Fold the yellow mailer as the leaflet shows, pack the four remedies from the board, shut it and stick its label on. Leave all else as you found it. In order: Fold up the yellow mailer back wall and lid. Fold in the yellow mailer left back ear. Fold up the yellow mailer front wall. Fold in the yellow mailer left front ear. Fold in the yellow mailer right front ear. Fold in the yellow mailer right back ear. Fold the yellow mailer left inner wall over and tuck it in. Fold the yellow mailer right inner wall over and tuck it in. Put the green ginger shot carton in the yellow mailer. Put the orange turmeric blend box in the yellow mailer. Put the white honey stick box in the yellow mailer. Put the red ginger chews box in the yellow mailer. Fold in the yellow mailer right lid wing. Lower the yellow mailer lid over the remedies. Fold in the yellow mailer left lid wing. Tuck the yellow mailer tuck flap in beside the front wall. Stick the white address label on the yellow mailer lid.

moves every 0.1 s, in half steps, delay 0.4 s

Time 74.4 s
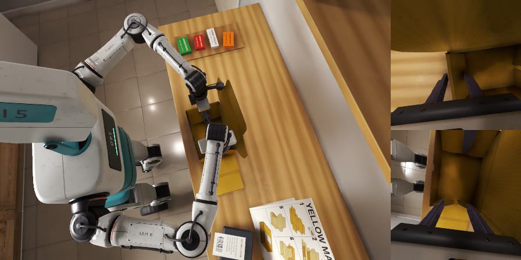C571 R502730303501600502596498528072e484664229 L490741353508600499527497404050e432662406

hold
L502500506501500502460
L500498510501500502460
L502498512500500500460
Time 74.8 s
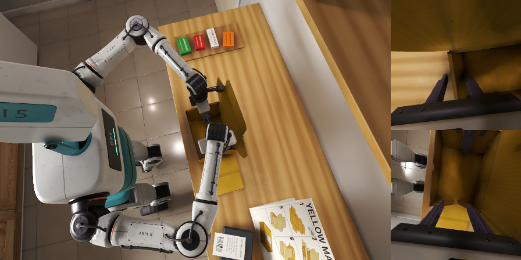C571 R502730303501600502596498528072e484664229 L490745355507600501527500404050e433664406

L500498510e495490504
hold
L501502514504498502465
hold
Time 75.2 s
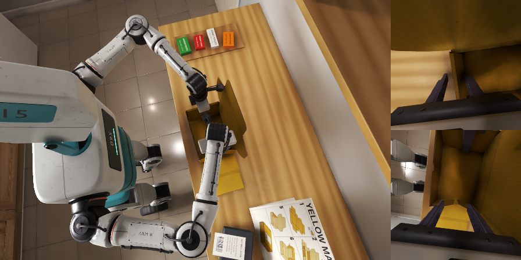C571 R502730303501600502596498528072e484664229 L489745356506600502527500404050e433664406

L503504508
hold
hold
L504504505501500502500
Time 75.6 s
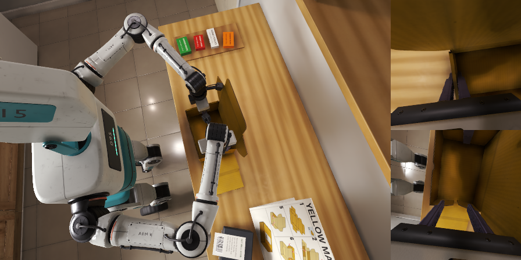C571 R503730303501600502596498528072e484664229 L489744356507600501527499404011e432662407

hold
hold
L504516502
L506528498
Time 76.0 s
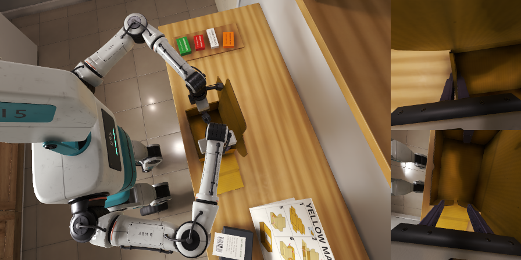C571 R503730303501600502596498528072e484664229 L489744356507600502527500404008e432662407

L506538498
L506546498
L506552498
L504556499
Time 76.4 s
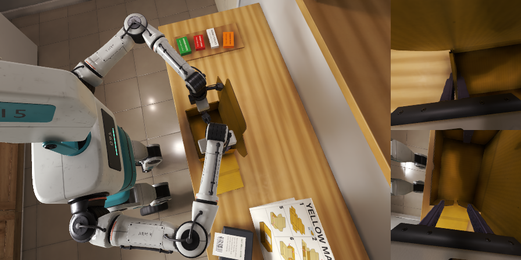C571 R503730303501600502596498528072e484664229 L489744356507600502527500404008e432662406

L506558498
hold
hold
hold
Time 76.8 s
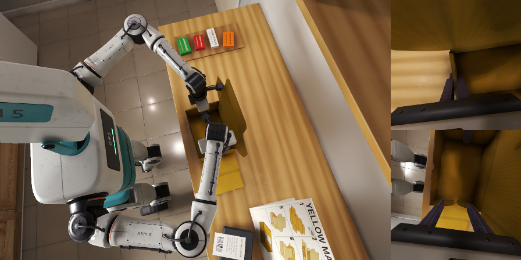C571 R503730303502600502596498527072e484664229 L489744356507600503527501404009e433663406

R498514494497500502460 L504536499
R495490494498500501460 L503520500501500502500
R495468491502500499460 L503516500
R496446483503500498460
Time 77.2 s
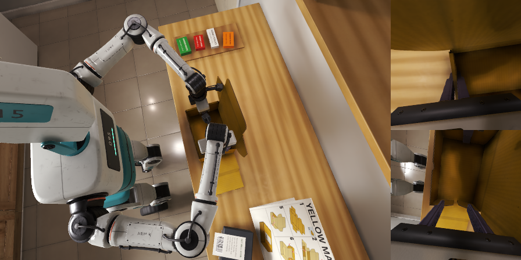C571 R503730303501600502596498527072e484664229 L489744356507600503527501404009e433663406

R494456448502500499461 L503514500
R498476414500504500500
R505494414498518501500e479494422
R510504436498530501500
